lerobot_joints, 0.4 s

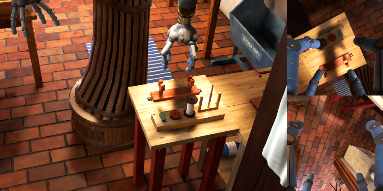R joints -16 9 -6 108 21 -102 -3, 570 44 329, 9 39 -92, 84 47 28, 195, tips 0 -110 179, 109 0 179, 0 109 179, -109 0 179. L joints -46 -33 89 110 36 -92 131, 344 705 305, 23 10 -97, 93 -32 18, 120, tips 0 75 179, 64 0 179, 0 -65 179, -64 0 179. Torso joints 697. Camera 1533 1362 1312, -61 -43 -67, -60 80 4
{"right_j1.pos": -15.5, "right_j2.pos": 8.6, "right_j3.pos": -5.5, "right_j4.pos": 108.4, "right_j5.pos": 20.6, "right_j6.pos": -102.4, "right_j7.pos": -3.3, "right_grip.pos": 100, "right_thumb_x.pos": 0.0, "right_thumb_y.pos": -109.6, "right_thumb_z.pos": 178.9, "right_index_x.pos": 109.4, "right_index_y.pos": 0.0, "right_index_z.pos": 179.0, "right_middle_x.pos": 0.0, "right_middle_y.pos": 109.4, "right_middle_z.pos": 179.0, "right_ring_x.pos": -109.4, "right_ring_y.pos": 0.0, "right_ring_z.pos": 179.0, "left_j1.pos": -46.0, "left_j2.pos": -32.5, "left_j3.pos": 88.5, "left_j4.pos": 110.4, "left_j5.pos": 35.9, "left_j6.pos": -92.0, "left_j7.pos": 130.8, "left_grip.pos": 61, "left_thumb_x.pos": 0.0, "left_thumb_y.pos": 74.6, "left_thumb_z.pos": 179.2, "left_index_x.pos": 64.1, "left_index_y.pos": 0.0, "left_index_z.pos": 179.1, "left_middle_x.pos": 0.0, "left_middle_y.pos": -64.6, "left_middle_z.pos": 179.1, "left_ring_x.pos": -64.3, "left_ring_y.pos": 0.0, "left_ring_z.pos": 179.1, "t1.pos": 697.5}

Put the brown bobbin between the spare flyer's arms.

{"right_j1.pos": -15.5, "right_j2.pos": 8.6, "right_j3.pos": -5.5, "right_j4.pos": 108.4, "right_j5.pos": 20.6, "right_j6.pos": -102.5, "right_j7.pos": -3.3, "right_grip.pos": 100, "right_thumb_x.pos": 0.0, "right_thumb_y.pos": -109.6, "right_thumb_z.pos": 178.9, "right_index_x.pos": 109.4, "right_index_y.pos": 0.0, "right_index_z.pos": 179.0, "right_middle_x.pos": 0.0, "right_middle_y.pos": 109.4, "right_middle_z.pos": 179.0, "right_ring_x.pos": -109.4, "right_ring_y.pos": 0.0, "right_ring_z.pos": 179.0, "left_j1.pos": -46.3, "left_j2.pos": -29.5, "left_j3.pos": 90.4, "left_j4.pos": 105.3, "left_j5.pos": 25.9, "left_j6.pos": -88.9, "left_j7.pos": 142.7, "left_grip.pos": 44, "left_thumb_x.pos": 0.0, "left_thumb_y.pos": 56.5, "left_thumb_z.pos": 179.2, "left_index_x.pos": 45.9, "left_index_y.pos": 0.0, "left_index_z.pos": 179.2, "left_middle_x.pos": 0.0, "left_middle_y.pos": -45.5, "left_middle_z.pos": 179.2, "left_ring_x.pos": -46.2, "left_ring_y.pos": 0.0, "left_ring_z.pos": 179.2, "t1.pos": 697.3}
